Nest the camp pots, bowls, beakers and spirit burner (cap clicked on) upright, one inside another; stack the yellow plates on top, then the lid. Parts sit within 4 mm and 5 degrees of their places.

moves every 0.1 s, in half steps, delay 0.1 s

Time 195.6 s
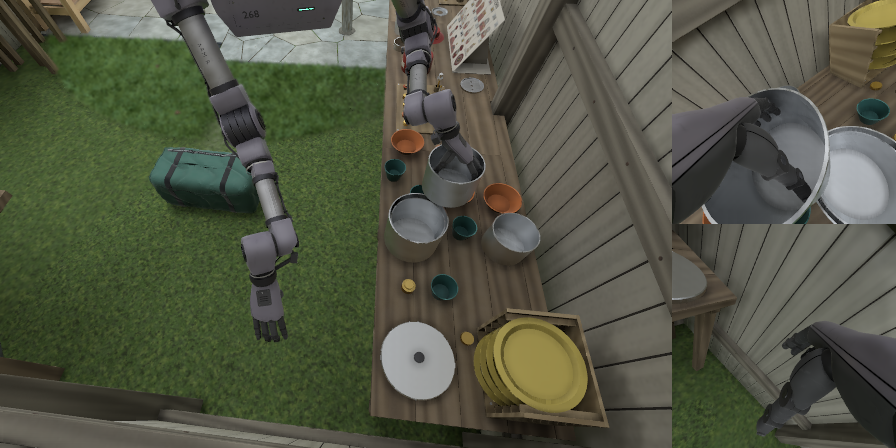C559 R457722313500600499514499401096t515488623i526605624m505606625r484606622l460602603e438646411 L577698406482597485407488535096t519505624i528377613m505375614r482375609l457385594e548646502

L423522435500532500500t504548462
L430522439500528500500t504548462
L444518451500522500500t504548462
L462512465500516500500t504548462i503480482
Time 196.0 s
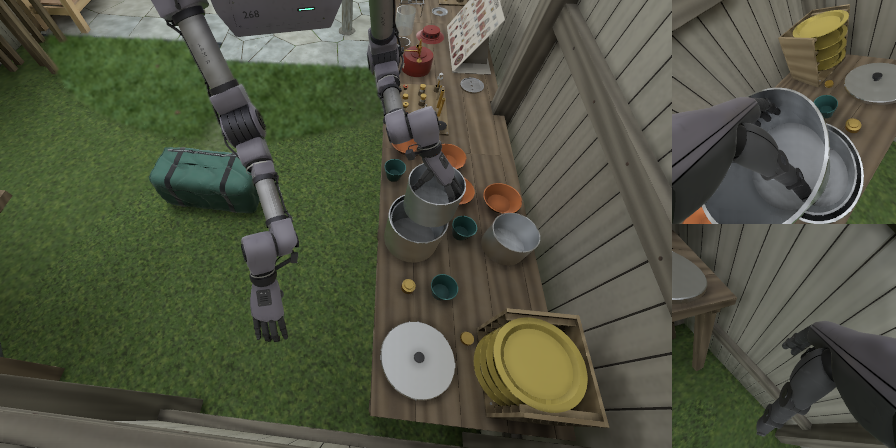C559 R457722313500600499514499401096t515488623i526605624m505606625r484606622l460602603e438646410 L561703393479597490417488554096t519505624i528377613m505375614r482375609l457385594e527656490

L482506483t504549462
L495502495t504548462
Lt503548462m500483489
L500498500t503548462
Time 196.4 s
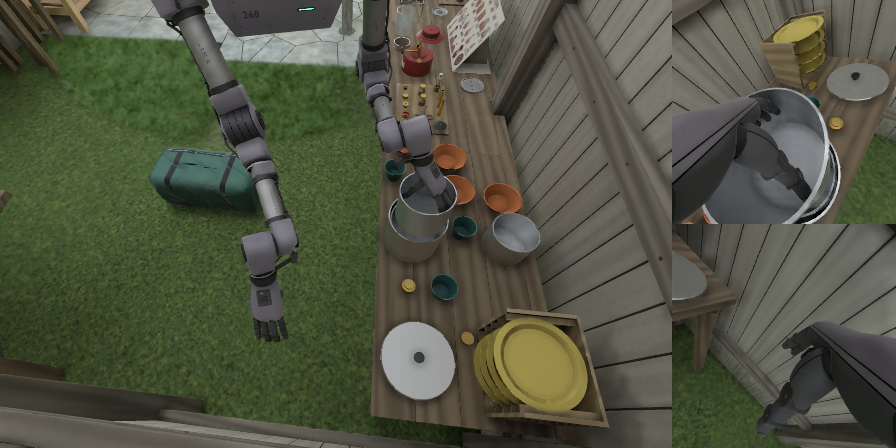C559 R457722313500600499514499401096t515488623i526605624m505606625r484606622l460602603e438646410 L557704390479597491420488558096t519505624i528377612m505375613r482375609l457385594e524657487

L500498500500502500500t503548462
Lt503548462i503479483
Lt503548462
Lt503548462m500484489
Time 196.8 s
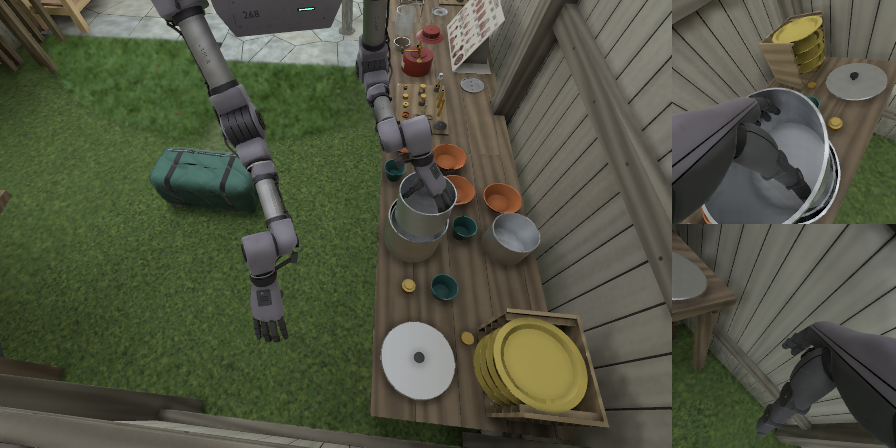C559 R457722313500600499514499401096t515488623i526605624m505606625r484606622l460602603e438646410 L557704390478597491420488559096t518505624i528377612m505375613r482375609l457385594e524657487

L500500500t503548462l498490486
L500514500504500501500t503548462
L500532500509500502500t503548462m500484490
L500554498507500503500t503548462
L500570500t503548462
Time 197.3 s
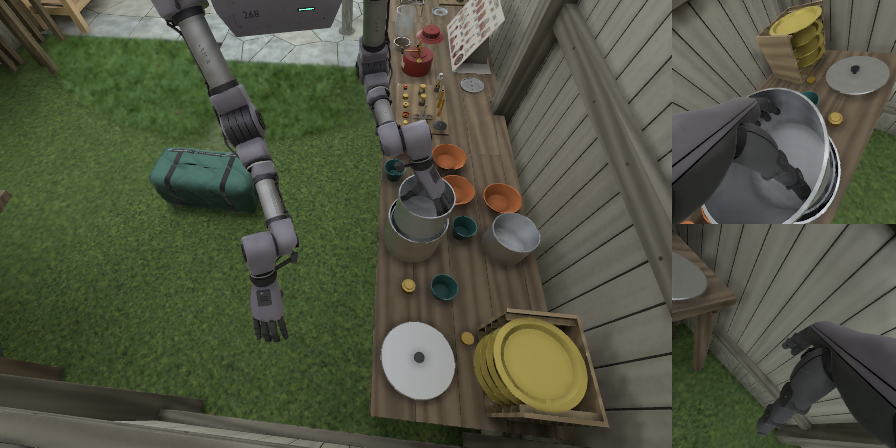C559 R457722312500600499514499401096t515488623i526605624m505606625r484606622l460602603e438646410 L557710390477597495420484559096t518505624i528377612m505375613r482375609l457385594e524657485

L500582502t503548462
L500586500t503548462
L500586500t503548462
L500582500t503548462i503479483
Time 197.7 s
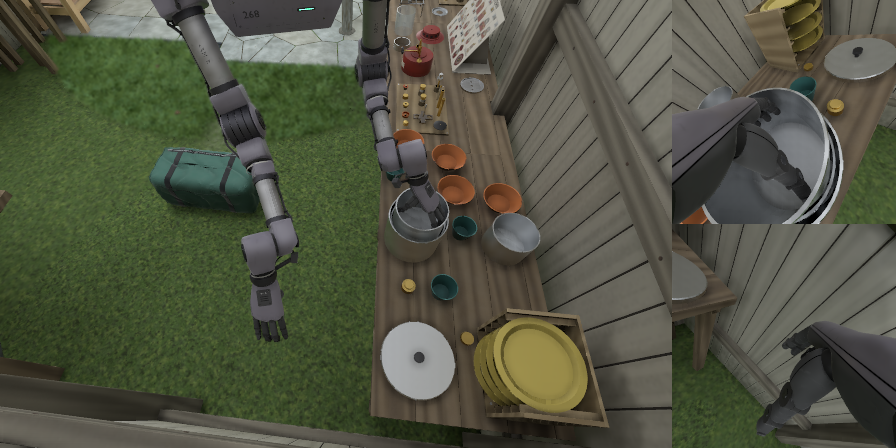C559 R457722313500600499514499401096t515488623i526605624m505606625r484606622l460602603e438646410 L557729390477597495421484559096t518505624i528377612m505375613r482375609l457385594e523658482

L500568500t503548462m500485490
L500554500t503548462i503480484m500485491
L500538500t503548462
L500528500t500540478i501490494m500493497r500501501l499495494
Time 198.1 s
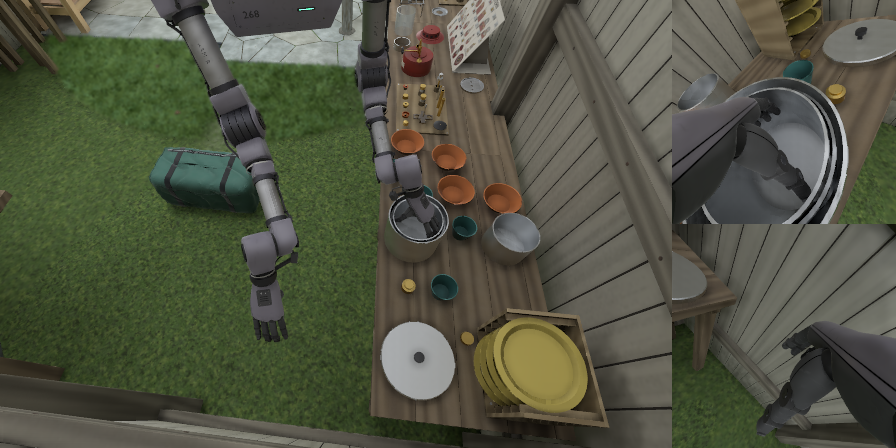C559 R457722313500600499514499401096t515488623i526605624m505606625r484606622l460602603e438646410 L557741390477597495421484559096t518505624i528377613m505375614r482375609l457385594e523659478

L503514497t498527489i500498499m500498499r500503502l499498498
L505504497t497516494i500504502m500503500r501505504l500501500
L507498496t498498500i499513506m500509504
L505498497t499494501i499512506l500499499
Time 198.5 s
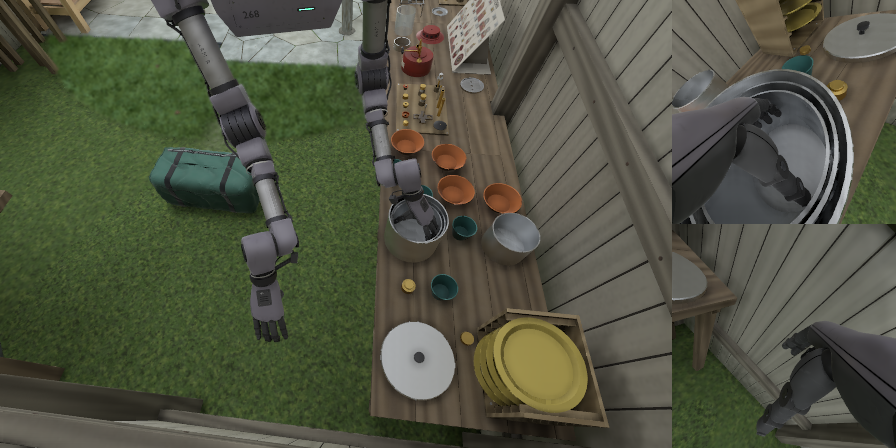C559 R457722313500600499514499401096t515488623i526605624m505606625r484606622l460602603e438646410 L558743389477597495421484559096t515510623i527383616m505382616r482380613l458387595e524659476

L503500497t500515494i500497499m500497500l500501501
L506500499t500514494i501495499m500497501r500503503l501503503
Lt500511495i500498501m500501503r500505503l501504504
L502500500t500496500i499509504m500505502r500505503
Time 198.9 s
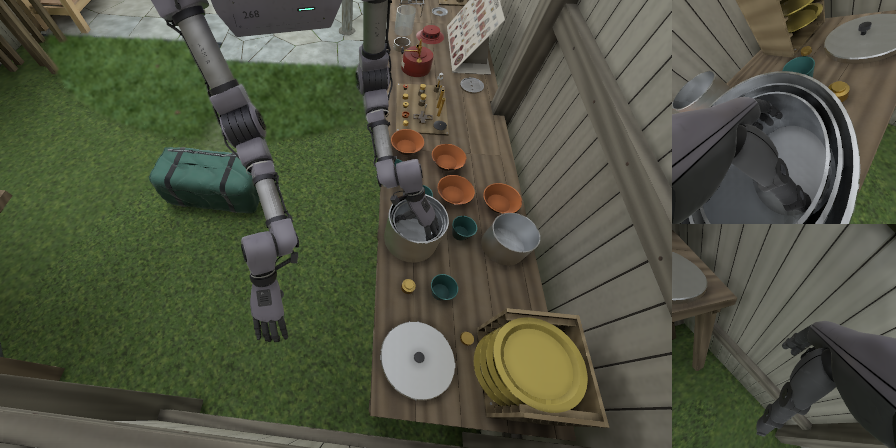C559 R457722313500600499514499401096t515488623i526605624m505606625r484606622l460602603e438646410 L559743389477597495420484559096t515514621i527384619m505384620r483383616l458389597e524659476

Lt500482503i499514505m500508502r501508505l501506505
Lt501467504i499519505m500511502l501506504
Lt501472503i499514504
Lt500522495i500495500m500495500l501503502
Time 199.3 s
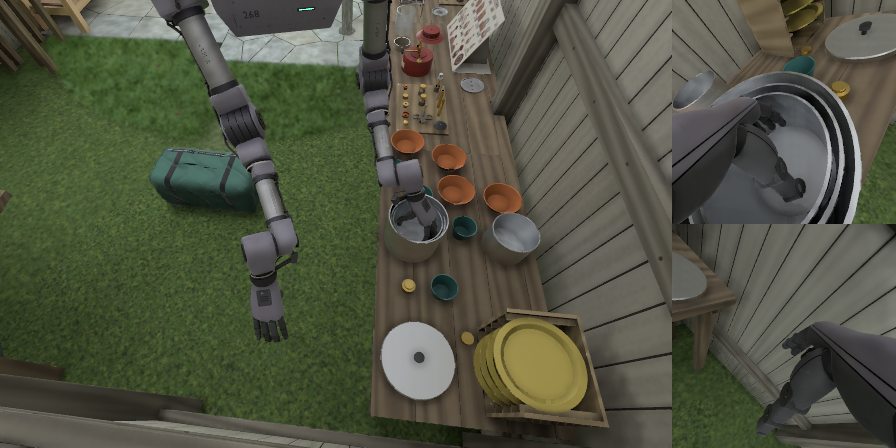C559 R457722313500600499514499401096t515488623i526605624m505606625r484606622l460602603e438646410 L559743389477597495420484558072t516486625i525404625m505395622r484391620l460395602e524659476

Lt500529496i501490499m500495501r500502501
Lt500523497m500498502r500502501
Lm500503503
Lt500500501m500503502
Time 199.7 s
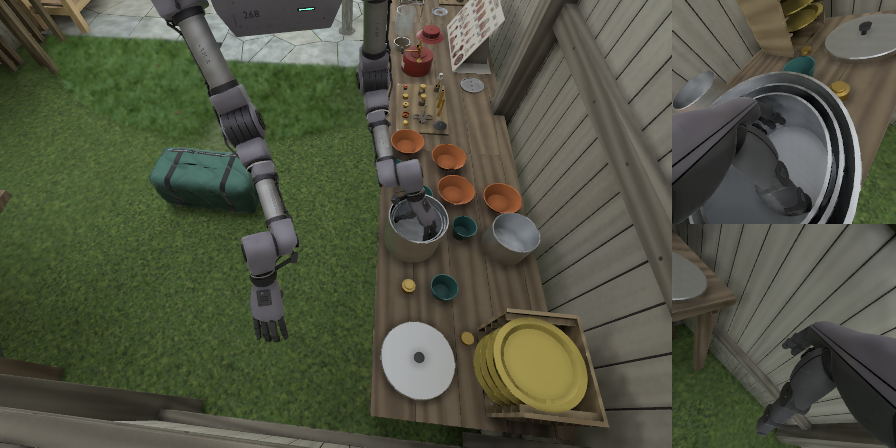C559 R457722313500600499514499401096t515488623i526605624m505606625r484606622l460602603e438646410 L559743389477597495420484558096t515514622i526394624m505391624r484393621l460397603e524659476

Lt500489502i500506502m500504500
Lt500500501i500499500m500501500
Lt500496501i500501500m500502500
Lt500502500i500500501r500503500l500502501
Lt500503500i500499500m500499501r500501500l500499500
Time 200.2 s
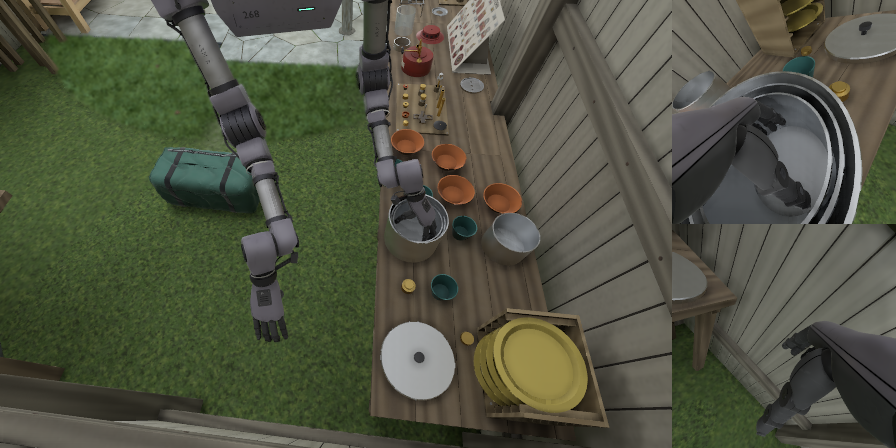C559 R457722313500600499514499401096t515488623i526605624m505606625r484606622l460602603e438646410 L559743389477597495420484558096t515509624i526396625m505395625r484394622l460398603e524659476

Lm500498500r500499500l500499500
hold
hold
Lt500502499i500498499m500498499r500498499l500498499
L502500502t500500501i500501500m500501500r500501500l500501500
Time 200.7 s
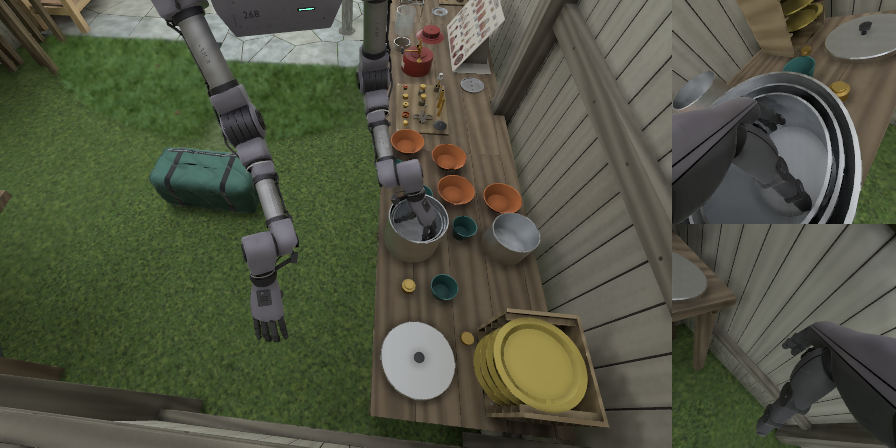C559 R457722313500600499514499401096t515488623i526605624m505606625r484606622l460602603e438646410 L559743389477597495420484558096t515513623i526394624m505393625r484393621l460397603e524659476

Lt500504498i500497498m500497499r500498498l500498498
L502500502t500507496i501491495m500494497r499494497l499495496
Lt500508495i502486493m500492495r499492496l498492495
Lt500506496i501489494l499495497
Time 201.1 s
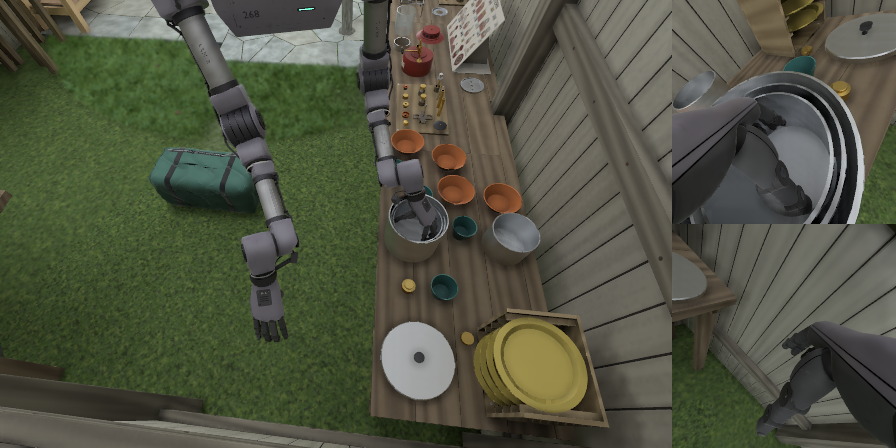C559 R457722313500600499514499401096t515488623i526605624m505606625r484606622l460602603e438646410 L559743389477597495420484558096t515517620i526393624m505388623r483388619l459394600e525659476

Lt500506497i501491495
Lt500507497m500496498l500499499
Lt500508497l500498499
Lt500509496m500495498
Lt501510496
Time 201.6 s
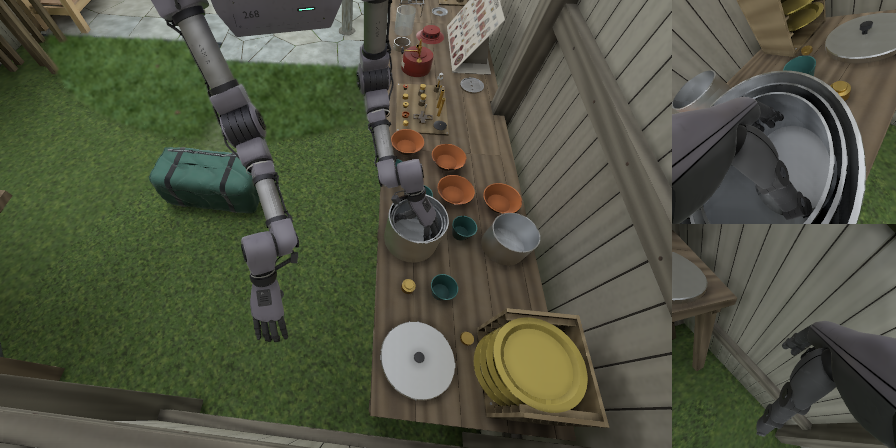C559 R457722313500600499514499401096t515488623i526605624m505606625r484606622l460602603e438646410 L559743389477597495420484558096t514516619i527386621m505387621r483385617l459390598e525659476

Lt501511495m500494498
Lt501513495l499498498
Lt501514494m500495498
Lt501514493
Lt501516492
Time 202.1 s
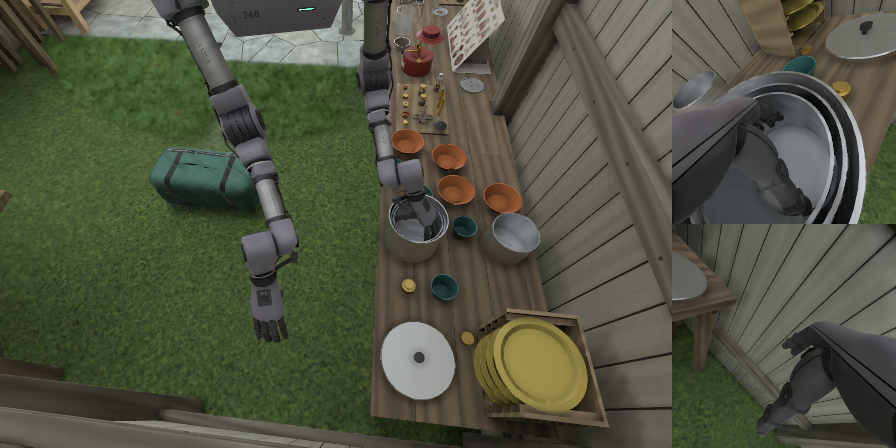C559 R457722313500600499514499401096t515488623i526605624m505606625r484606622l460602603e438646410 L559743389477597495421484558096t515515621i527386621m505386621r483385617l459390598e525659476

L498500498t501517491m500495497
L495500497t501515492i500503501m500498499r500503501l500499500
Lt501506496i499508503m500503502r501506503l501503503
Lt501502499m500504503l501504503
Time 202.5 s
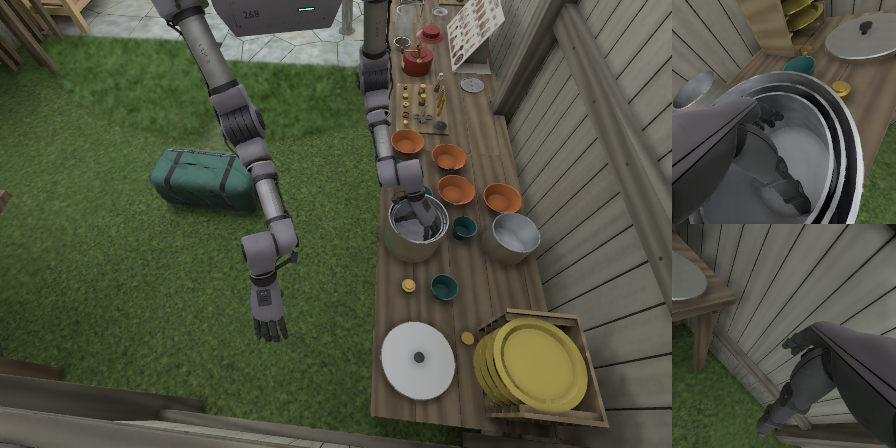C559 R457722313500600499514499401096t515488623i526605624m505606625r484606622l460602603e438646410 L559743389477597495420484558096t514516621i526390622m505388622r483386618l459391599e524659476

Lt501500500m500504503r500505503l501505503
Lt501496502m500504502l501504503
Lt500494501i500501500m500505501r500502501
Lt500501499i500496499m500501500l500499500
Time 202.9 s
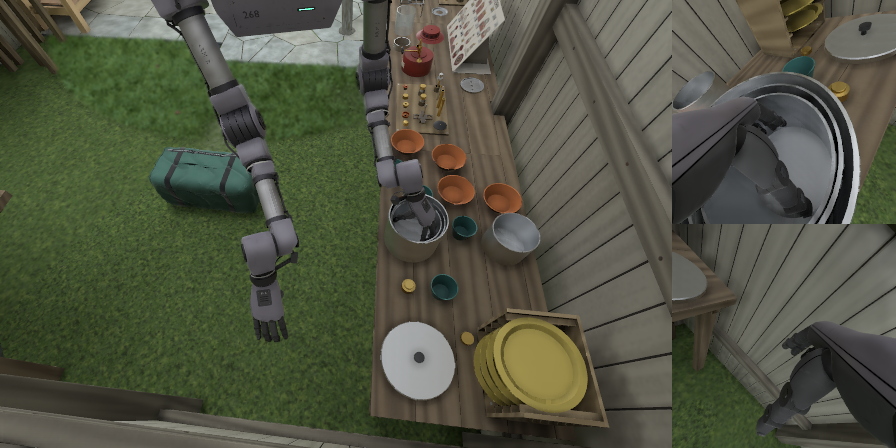C559 R457722313500600499514499401096t515488623i526605624m505606625r484606622l460602603e438646410 L558743389477597495420484558096t515515622i526398626m505393625r484392621l460397602e524659476

Lt500499501l500501500
Lt500499502
Lt500498501
hold
